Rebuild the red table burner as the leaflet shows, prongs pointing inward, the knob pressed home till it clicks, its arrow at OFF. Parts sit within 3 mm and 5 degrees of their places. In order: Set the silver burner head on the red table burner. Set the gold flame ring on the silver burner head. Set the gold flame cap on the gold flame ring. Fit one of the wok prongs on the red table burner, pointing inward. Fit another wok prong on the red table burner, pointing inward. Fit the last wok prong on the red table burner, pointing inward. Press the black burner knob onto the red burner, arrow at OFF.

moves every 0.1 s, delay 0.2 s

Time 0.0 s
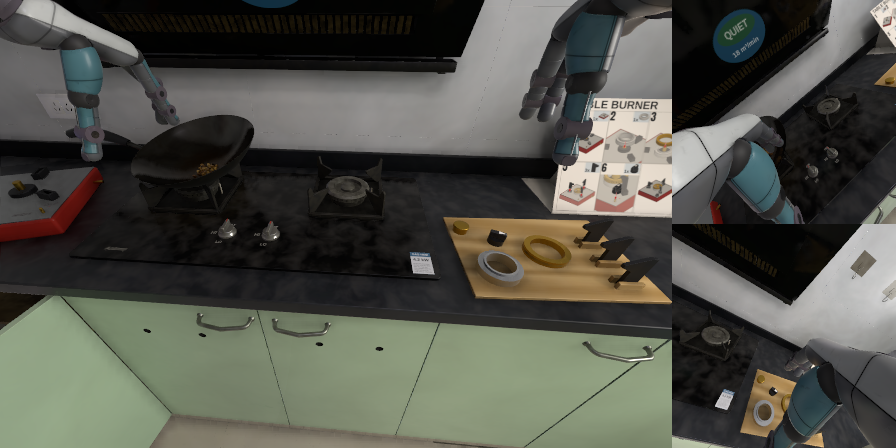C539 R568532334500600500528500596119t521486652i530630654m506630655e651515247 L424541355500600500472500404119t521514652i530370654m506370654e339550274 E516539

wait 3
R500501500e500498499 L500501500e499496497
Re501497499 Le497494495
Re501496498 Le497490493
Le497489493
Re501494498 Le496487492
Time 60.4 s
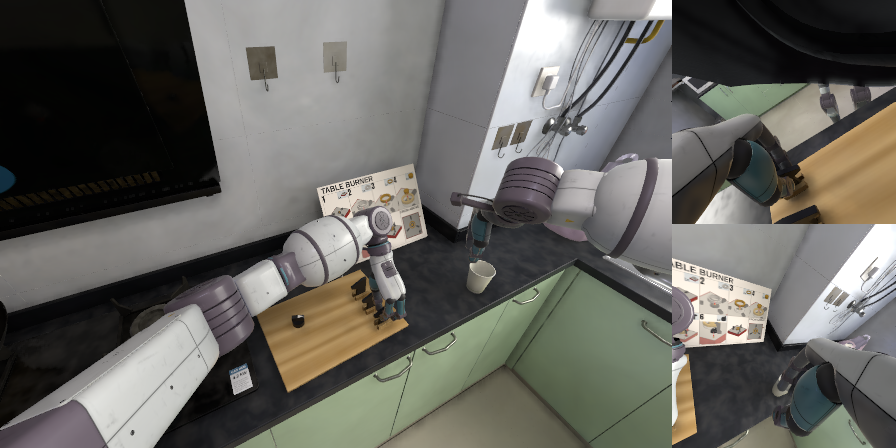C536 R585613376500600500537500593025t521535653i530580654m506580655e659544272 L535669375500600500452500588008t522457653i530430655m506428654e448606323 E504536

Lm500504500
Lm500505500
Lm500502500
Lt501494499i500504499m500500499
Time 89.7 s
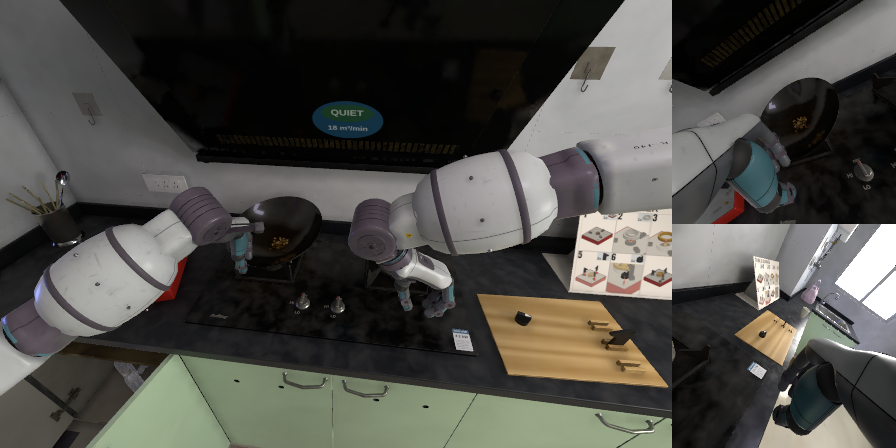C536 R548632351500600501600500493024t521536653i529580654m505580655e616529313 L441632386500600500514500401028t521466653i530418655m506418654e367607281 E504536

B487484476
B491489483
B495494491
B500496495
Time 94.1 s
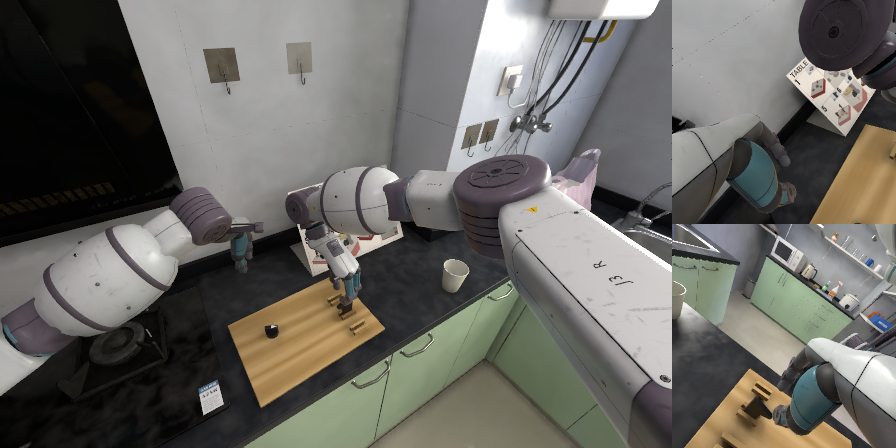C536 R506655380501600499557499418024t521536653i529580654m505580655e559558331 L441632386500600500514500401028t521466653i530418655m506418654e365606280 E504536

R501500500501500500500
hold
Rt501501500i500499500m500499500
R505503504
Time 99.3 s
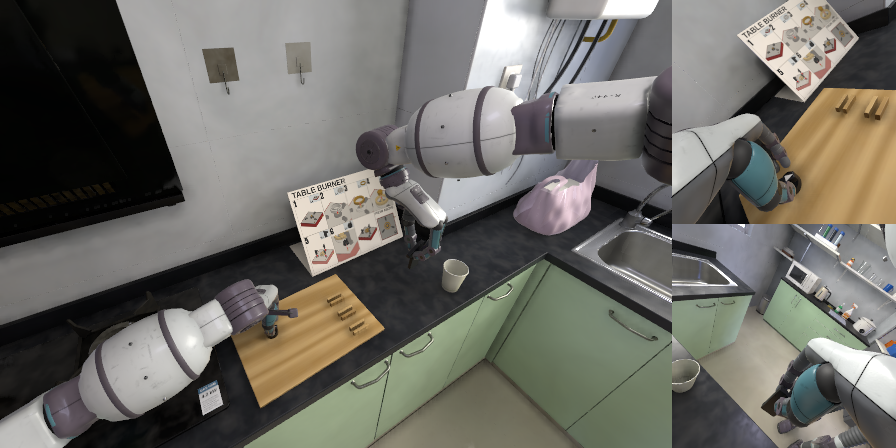C536 R551613377500600500570500429003t522546653i530570655m506569655e600521320 L457675367500600500512500401020t521462653i529423655m506421655e371625265 E504536

Lt500495500i500506500m500506500
Lt500495500i500506500m500506500
Lt500499499i500502499m500501499
Ri500492497 Lt501493498i500505498m500502499
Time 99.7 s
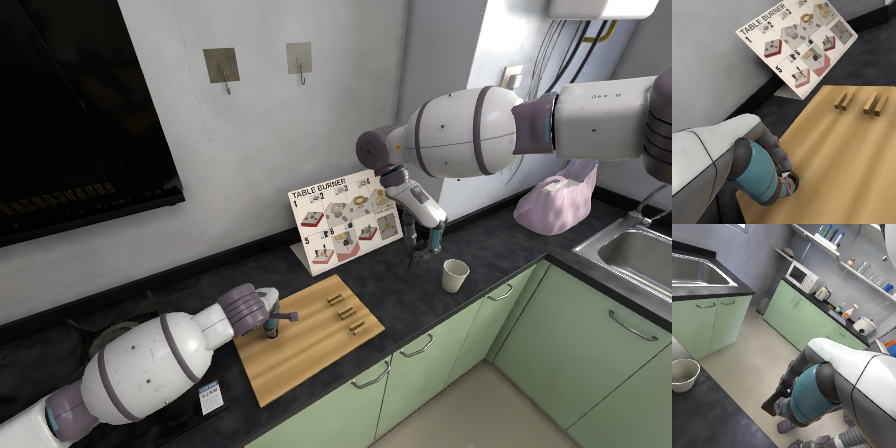C536 R551613378500600500570500429003t522546653i530570655m506569655e600521320 L457676367500600500512500401010t521458654i530429655m506427655e371625265 E504536

Lt501487496i500508497m500503498
Lt502484495i500510496m500505498
hold
hold
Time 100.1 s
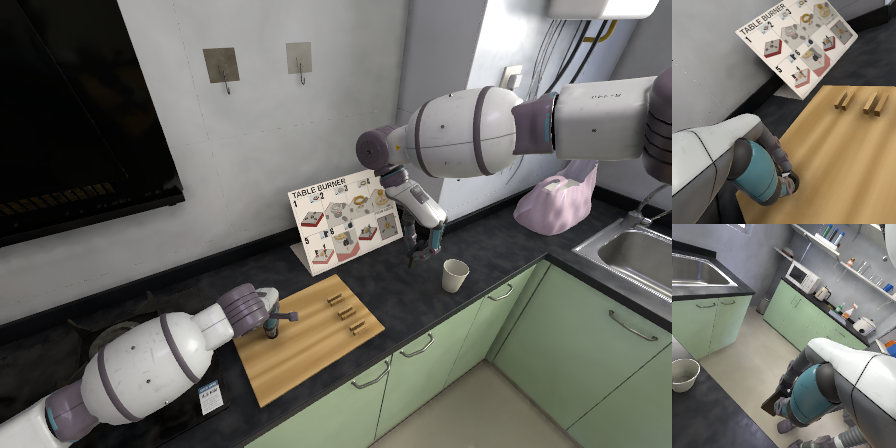C536 R551613378500600500570500429003t522546653i530570654m506569655e600521320 L457677367500600500512500401008t521457653i530430655m506428655e371625265 E504536

L500491500i499511497
L499481500m501505498
L498469499
L496462497
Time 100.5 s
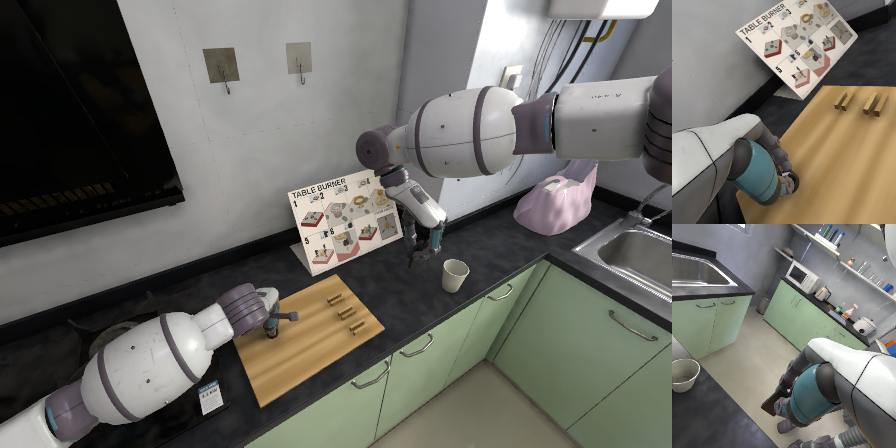C536 R551613377500600500570500429003t522546653i530570654m506569655e600521320 L457674367500600500512500401007t521456653i530430655m506428655e371624266 E504536

L488455494e483479504
L480452490
L475451487
L474453485
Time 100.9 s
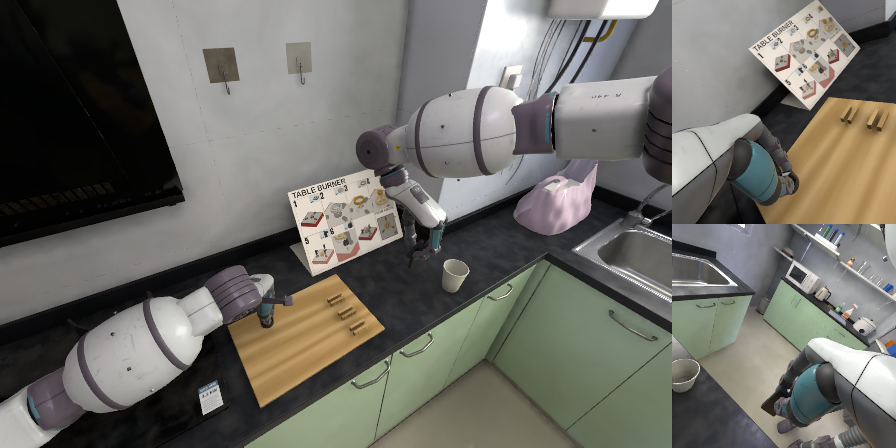C536 R551613378500600500570500429003t522546653i530570654m506569655e600521320 L452655365500600501512501401007t521456653i529430655m506428655e364616267 E504536

L476457487
L479462489
L484472492
L488481494
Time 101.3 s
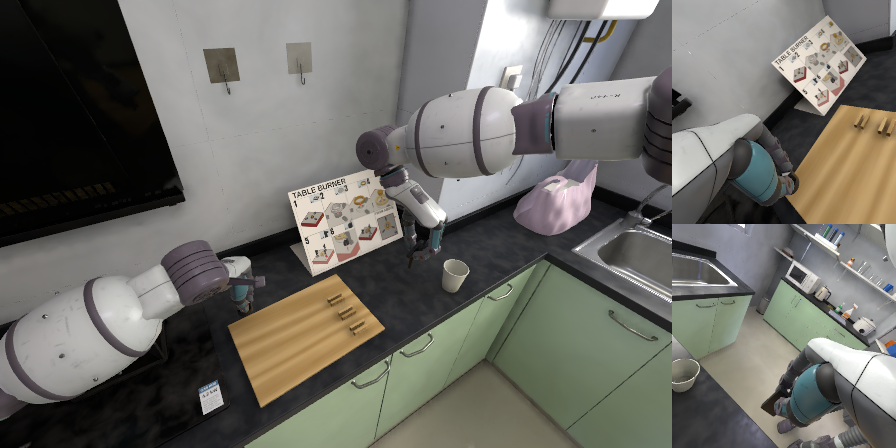C536 R551613378500600500570500429003t522546653i530570654m506569655e600521321 L442637360500600501512501401007t521456653i529430655m506428655e355605264 E504536

L494490497
L498496499
hold
L500500501499500500500
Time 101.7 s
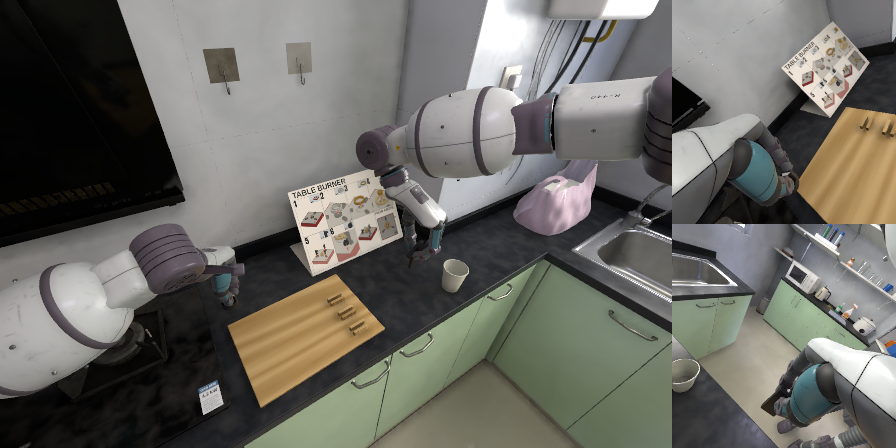C536 R551613378500600500570500429003t522546653i530570654m506569655e600521320 L439632358500600500512500401007t521456653i529430655m506428655e352602262 E504536

hold
hold
hold
B498502502
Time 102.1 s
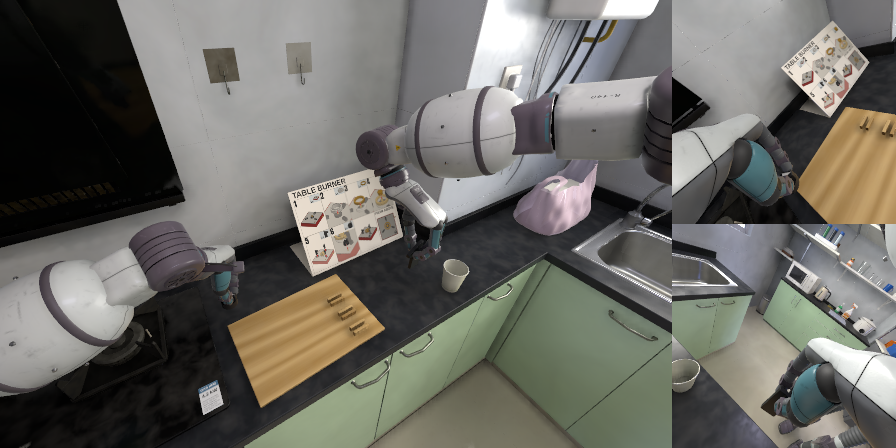C536 R551613378500600500570500429003t522546653i530570654m506569655e600521320 L439632358500600500512499401007t521456653i529430655m506428655e352602263 E504536

B495505506
B492510511
B489514516
Rt502511497 B485518520
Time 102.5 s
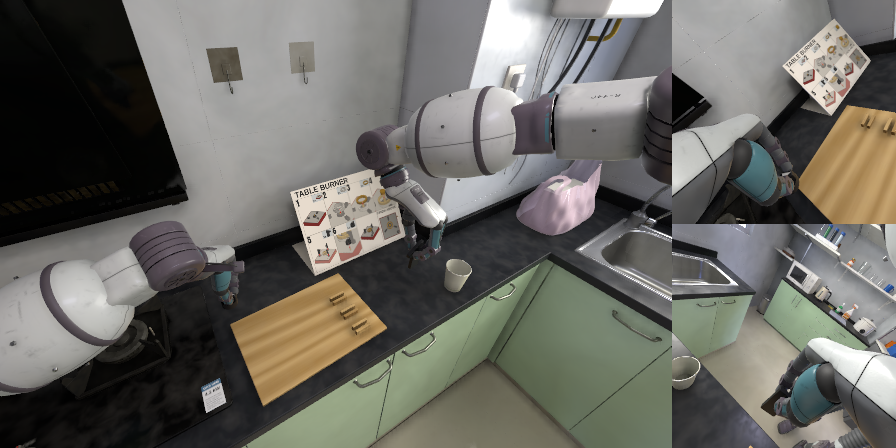C536 R551613377500600500570500429003t522546653i530570654m506569655e599521320 L439632358500600499512499401007t521456653i529430655m506428655e351602262 E504536

B482521524
B479525527
B477528531
B474530534
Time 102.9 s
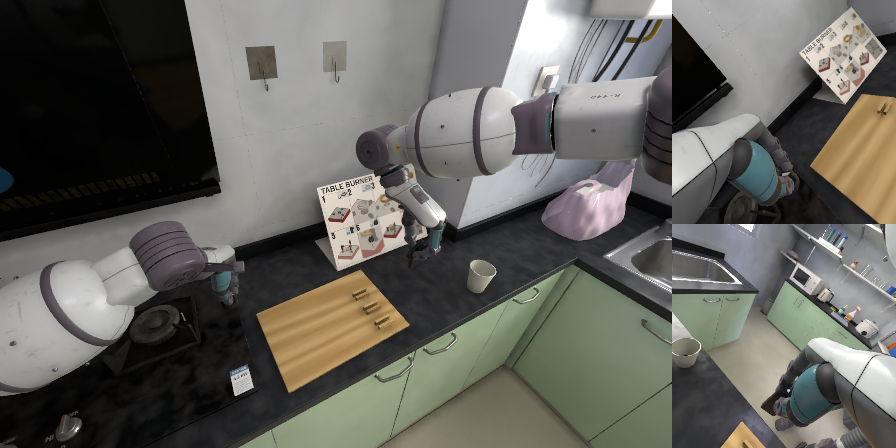C536 R551613378500600500570500429003t522546653i530570654m506569655e600521320 L439632358500600499512499401007t521456653i529430655m506428655e352602263 E504536

L498500499 B472532537
B470534539
B469536541
B468537543
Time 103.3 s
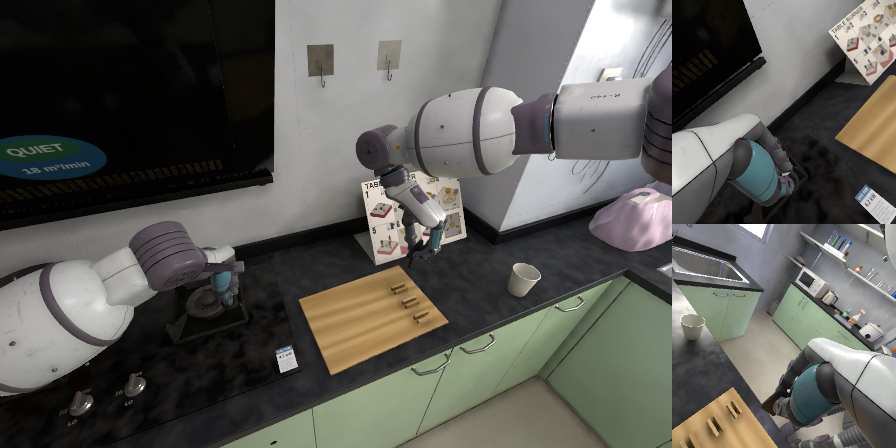C536 R551613378500600500570500429003t523546653i530570654m506569655e604521320 L439632358500600499512499401007t521456653i529430655m506428655e355602266 E504536

B467538544
B466539544
B466539544
B467538543
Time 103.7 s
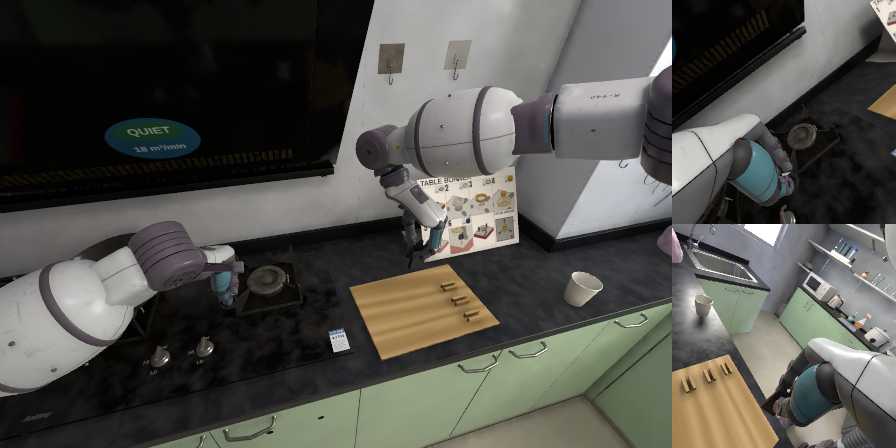C536 R551613378500600500570500429003t523546653i530570654m506569655e600521320 L439632358500600499512499401007t521456653i529430655m506428655e352602262 E504536

B468537543
B469536541
B470534539
B472532536
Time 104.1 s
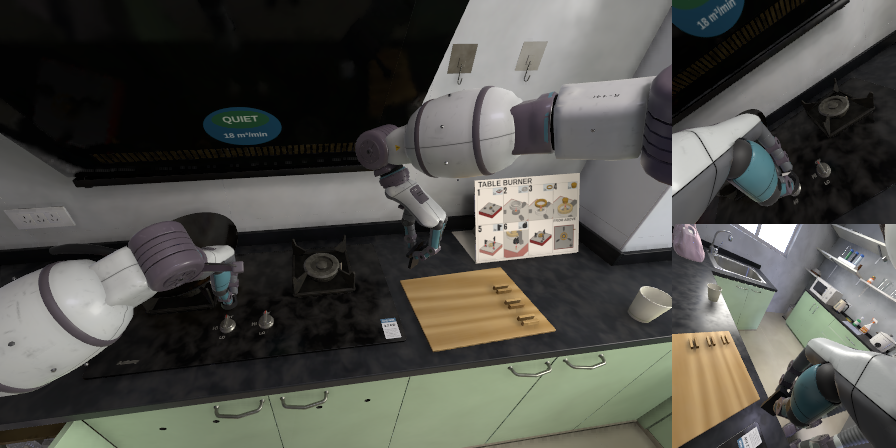C536 R551613378500600500570500429003t523546653i530570654m506569655e604521320 L439632358500600500512499401007t521456653i529430655m506428655e355602266 E504536

B474530534
B477527531
B480524527
B483521523
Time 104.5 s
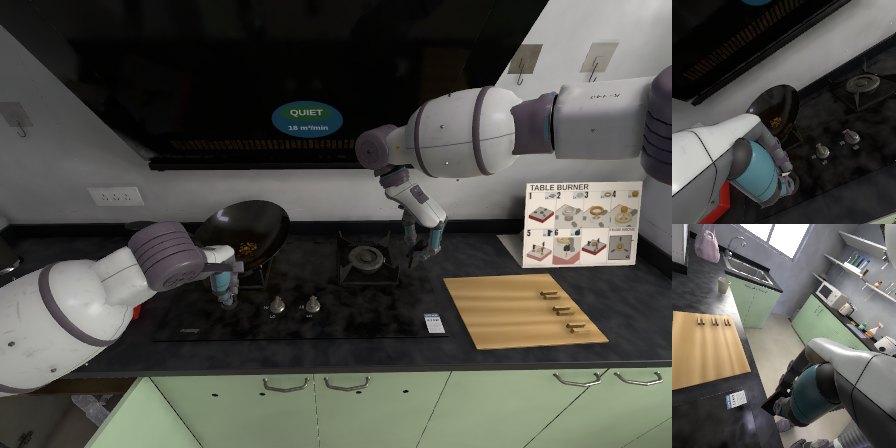C536 R551613378500600500570500429003t523546653i530570654m506569655e601521321 L439632358500600500512500401007t521456653i529430655m506428655e353602263 E504536

B486517519
B489513515
B492509511
Lt502486496i500512495m500505498 B495505506
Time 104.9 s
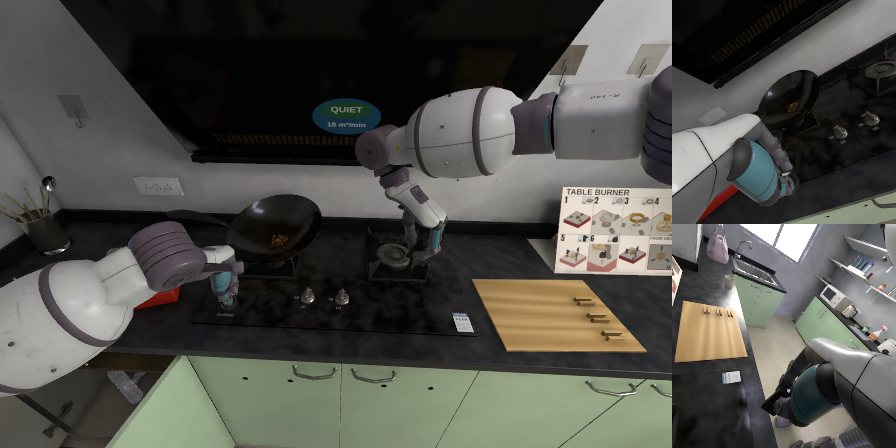C536 R551613378500600500570500429003t523546653i530570654m506569655e601521321 L439632358500600500512500401007t521456653i529430655m506428655e353602263 E504536

B499503504
B503505507
B507510515
B511517524
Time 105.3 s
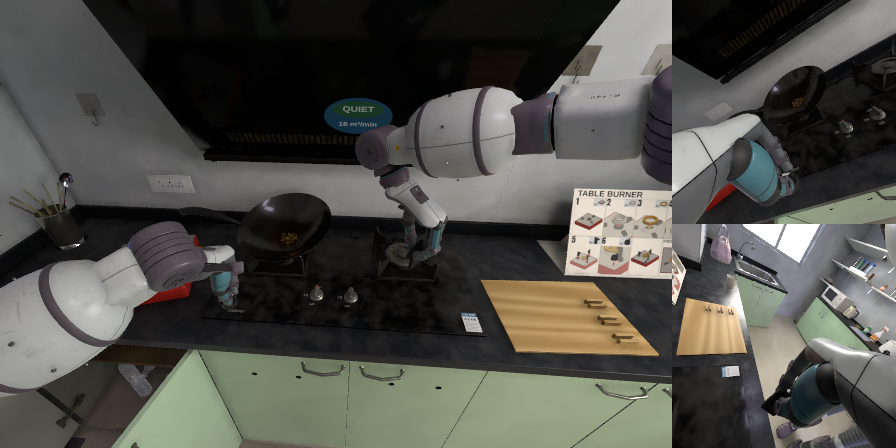C536 R551613378500600501570501429003t523546653i530570654m506569655e600521320 L439631358500600500512500401007t521457653i530431655m506428655e352602264 E504536

B514523533
B516528540
B518532545
B519535550
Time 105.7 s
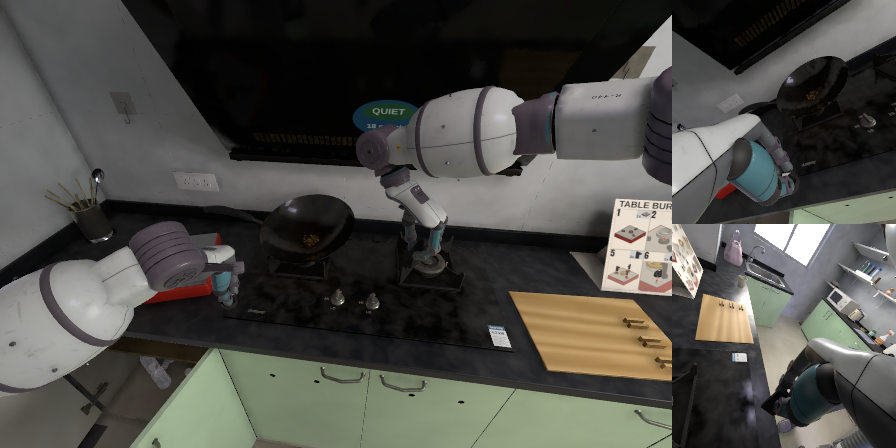C536 R551613378500600500570501429003t523546653i530570654m506569655e600521320 L439632358500600500512500401007t521457653i530431655m506428655e352602263 E504536

B521537553
B522538555
B522538555
B521537554
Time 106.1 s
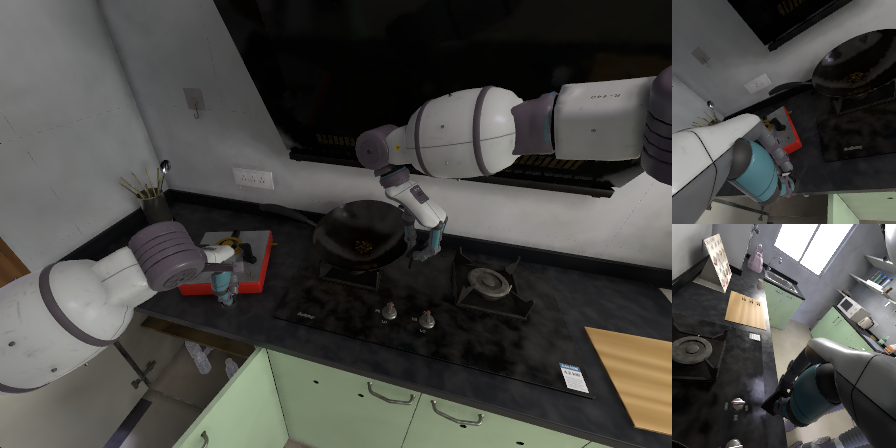C536 R551613378500600500570500429003t523546653i530570654m506569655e600521320 L439632358500600500512500401007t521457653i530431655m506428655e352602263 E504536

B520535551
B518533547
B516529542
B514524535
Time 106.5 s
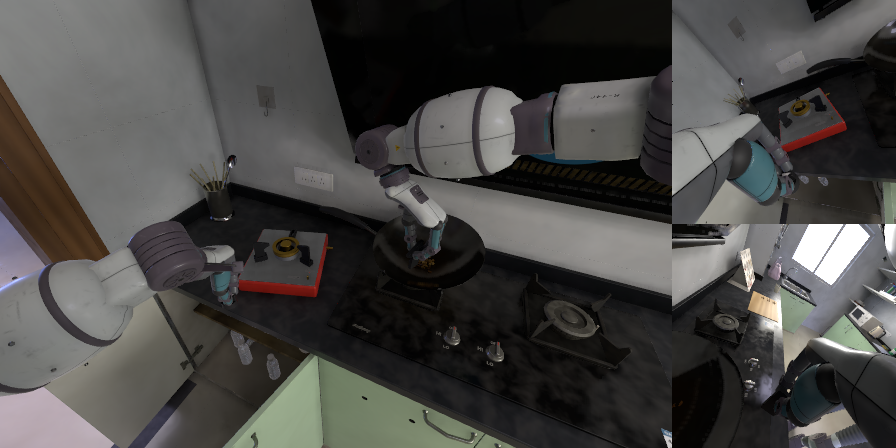C536 R551613378500600500570500429003t523546653i530570654m506569655e604521318 L439632358500600499512499401007t521457653i530431655m506428655e355602264 E504536

B512519528
B508513519
B504507511
hold
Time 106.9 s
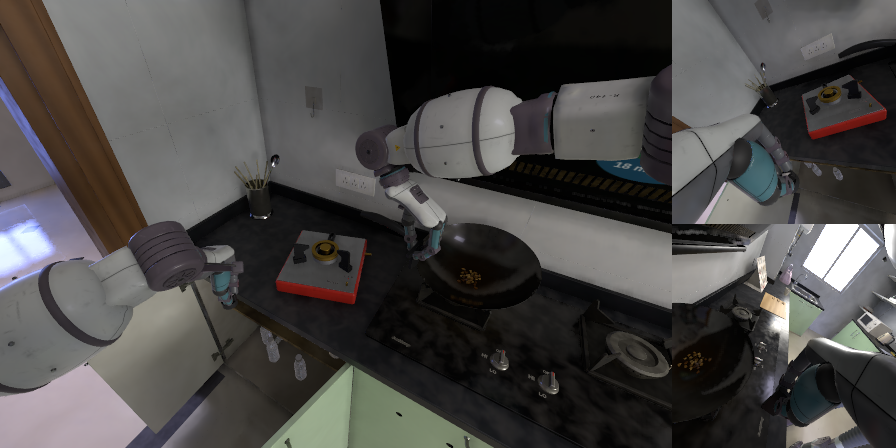C536 R551613377501600500570500429003t523546653i530570654m506569655e602521319 L439632358501600499512499401007t521457653i530431655m506428655e354601262 E504536

B501500501
B501501502
B502503504
B503504505
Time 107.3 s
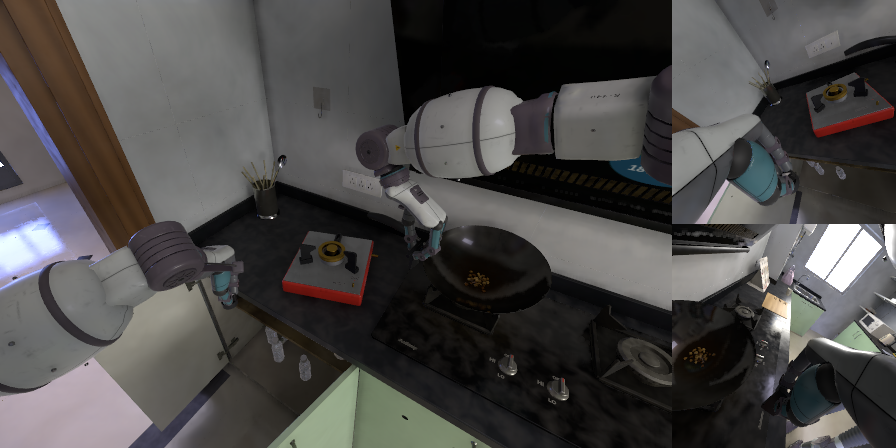C536 R551613378500600501570501429003t523546653i530570654m506569655e600521321 L439631358500600500512500401007t521457653i530431655m506428655e352602263 E504536

B503505506
B503506508
B504506509
B504506510
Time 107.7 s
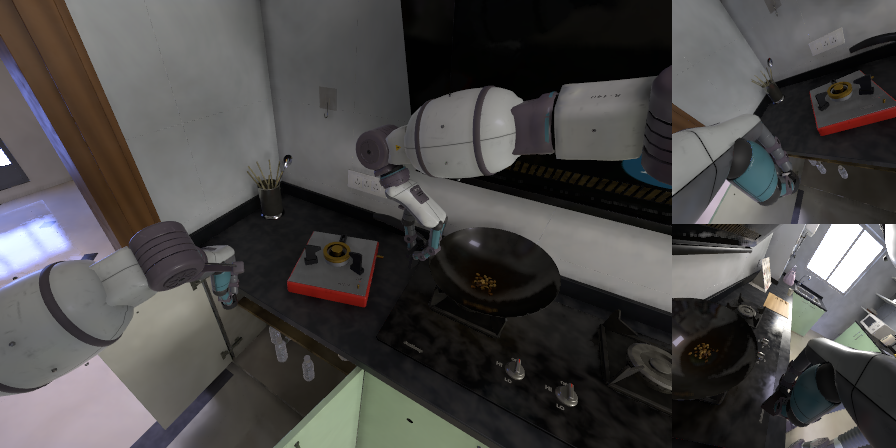C536 R551613378500600500570500429003t523546653i530570654m506569655e601521320 L439632358500600499512499401007t521457653i530431655m506428655e353602263 E504536

B505507511
B505508512
B505508512
B505509513
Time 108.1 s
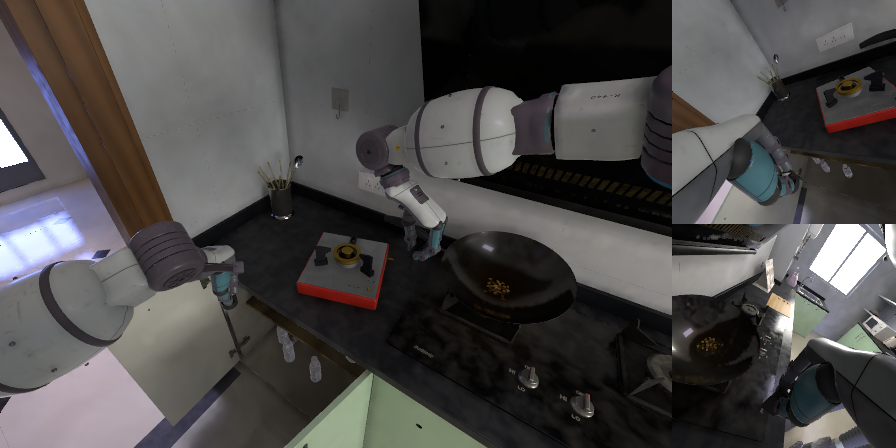C536 R551613378500600500570500429003t523546653i530570654m506569655e601521320 L439632358500600499512499401007t521457653i530431655m506428655e353602263 E504536

B506509513
B506509513
B506509514
B506510514
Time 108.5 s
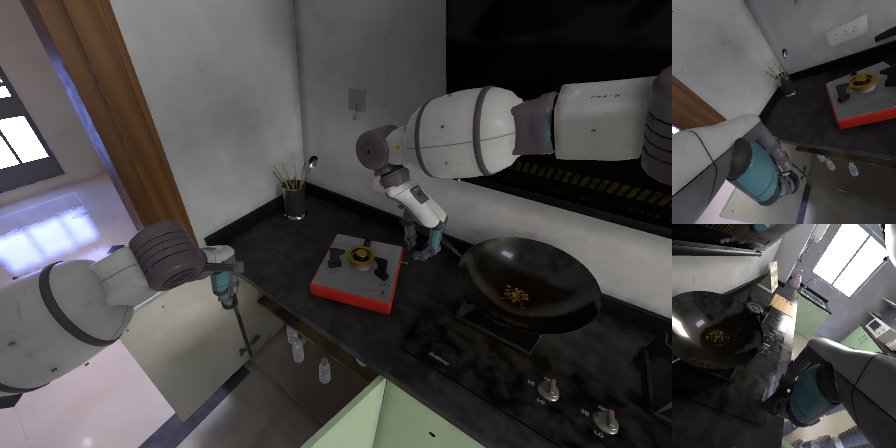C536 R551613378500600501570500429003t523546653i530570654m506569655e600521321 L439632358500600500512500401007t521457653i530431655m506428655e352602263 E504536

B506510514
B505509514
B505509514
B505509513
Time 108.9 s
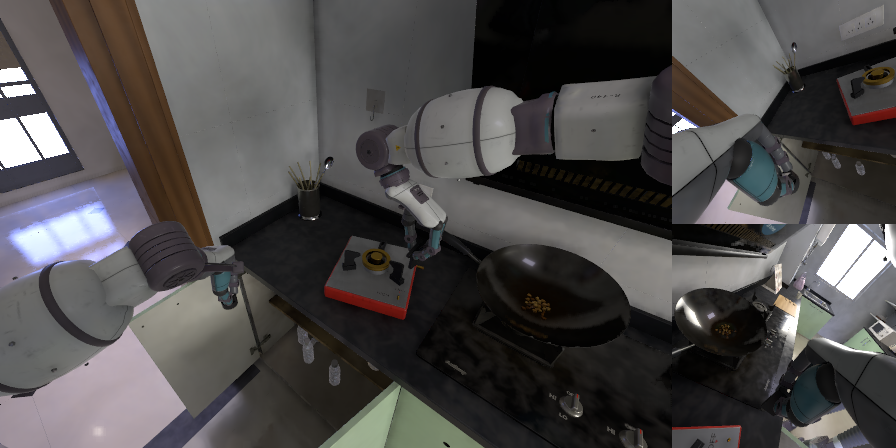C536 R551613378500600500570500429003t523546653i530570654m506569655e601521320 L439632358500600499512499401007t521457653i530431655m506428655e352602263 E504536

B506509512
B505508511
B505507511
B504506510
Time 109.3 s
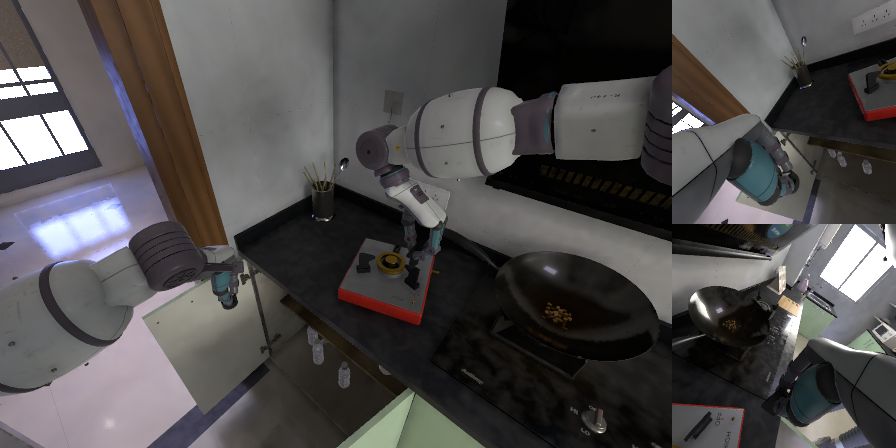C536 R551613378500600500570500429003t523546653i530570654m506569655e600521320 L439632358500600500512499401007t521457653i530431655m506428655e352602263 E504536

B504506509
B503505507
B503504506
Lt503485495i499510496m500504498 B502504505
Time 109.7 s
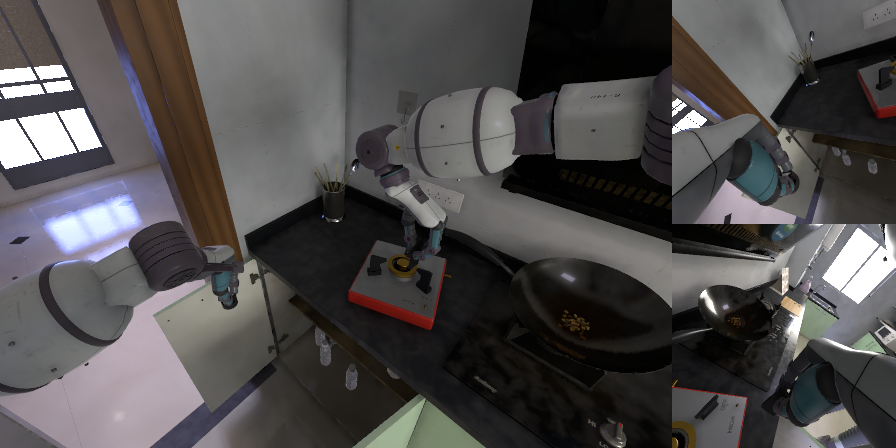C536 R551613378500600500570500429003t523546653i530570654m506569655e600521320 L439632358500600500512500401007t521457653i530431655m506428655e352602263 E504536

Rt501512496i499491497m500497499 B502503505
hold
hold
B500501500
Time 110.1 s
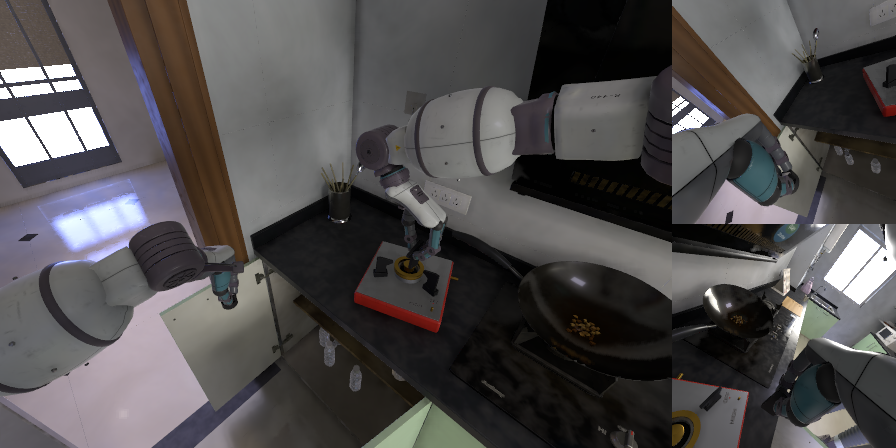C536 R551613378500600500570500429003t522546653i530570655m506569655e601521320 L439632358500600499512499401007t521457653i529430655m506428654e353602263 E504536

hold
B500501501
B501501502
B501502503
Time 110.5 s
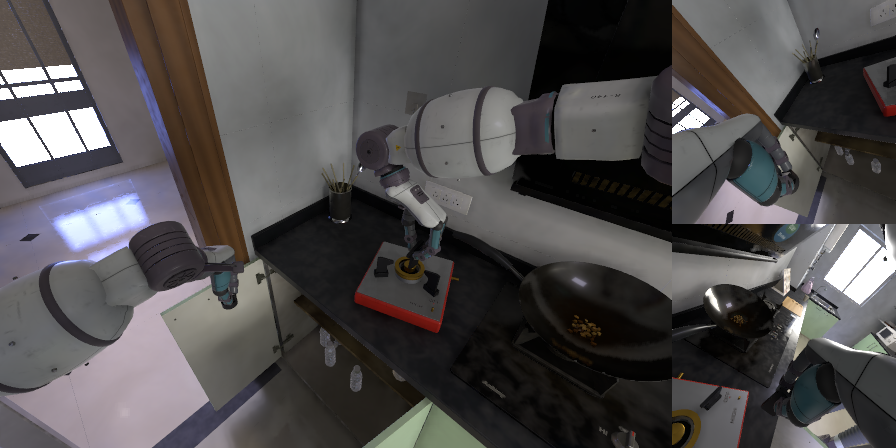C536 R551613378500600500570500429003t522546653i529570655m506569655e600521320 L439632358500600499512499401007t521457653i529430655m506428654e352602263 E504536

B501502503
B501502503
B502502503
B502503504
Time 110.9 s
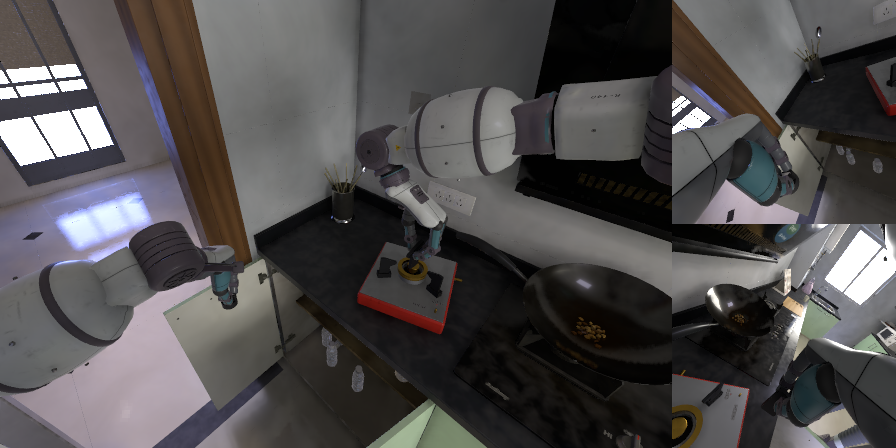C536 R551613378500600500570500429003t522546653i529570655m506569655e600521320 L439632358500600499512499401007t521457653i529430655m506428654e352602263 E504536

B502503505
B502503505
B502503505
B502504505
